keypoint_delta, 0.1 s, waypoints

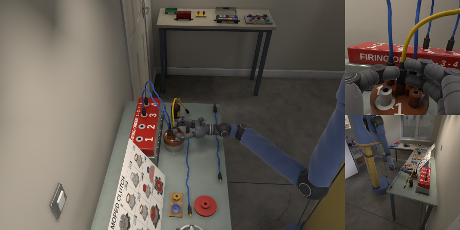R -8 1073 1101, -100 1 5, 5 -2 100, 6, tips 0 -16 158, 15 11 162, -15 14 162. Base. Camera 1193, -1 66 75, 100 1 0

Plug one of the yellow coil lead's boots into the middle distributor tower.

R502512499500502506499503494t500523485i500478485m500477485 B500500500
